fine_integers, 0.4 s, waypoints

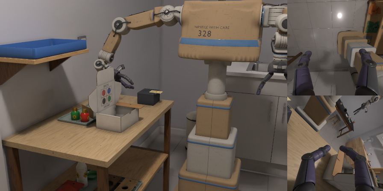R 167 -451 162, 13 92 -37, 64 21 74, 24, tips 0 -21 146, 0 20 147. L 278 299 217, 0 0 -100, 0 -100 0, 126, tips 0 75 146, 0 -74 147. Base. Camera 1704 235 574, -89 -36 -27, -37 93 0
16740,-45084,16223,-9278,-22082,-15654,2387,0,-2060,14584,0,1987,14670,27838,29884,21725,31412,22,-22,12610,0,7456,14602,0,-7403,14656,0,0,0

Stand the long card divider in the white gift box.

17577,-44359,13431,-8204,-22869,-18364,2432,0,-2094,14593,0,1987,14670,27861,29880,21717,31405,21,-10,12610,0,7456,14602,0,-7403,14656,-18,-5,0
